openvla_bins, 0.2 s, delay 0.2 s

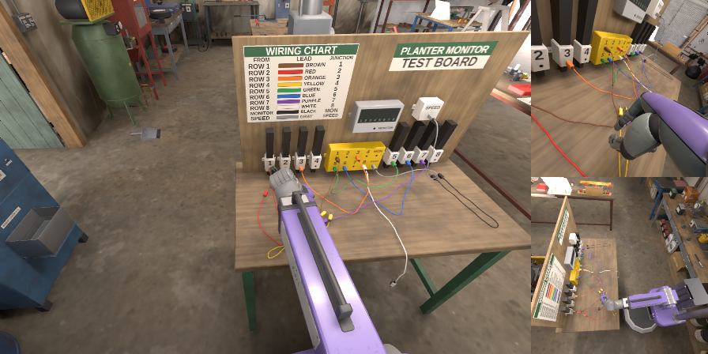R 124 99 933, -13 61 78, 92 -21 32, 0, tips 15 36 122, 16 59 122, 6 36 87, -9 32 78, -18 32 70. Base. Camera 1692, 0 -74 -67

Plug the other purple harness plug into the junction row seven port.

148 124 135 138 82 101 0 128 128 128 128 128 128 128 128 128 128 128 128 128 128 128 128 128 128
